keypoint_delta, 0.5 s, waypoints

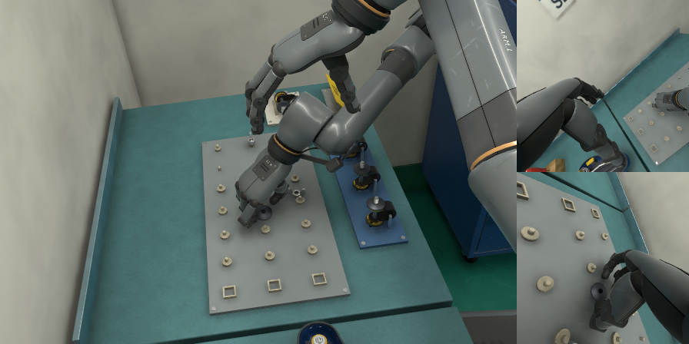R -57 743 722, -11 96 25, -80 6 -60, 25, tips 18 18 108, 27 75 109, 6 44 74, -13 40 67. L 27 384 550, 0 100 0, 100 0 -1, 96, tips 17 13 122, 29 -106 123, 6 -107 125, -18 -107 121. Camera 753, -6 66 75, 100 8 0

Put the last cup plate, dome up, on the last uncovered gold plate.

R499505501495501496506500504t500505500i500495500m500500500r500500500 L499500500
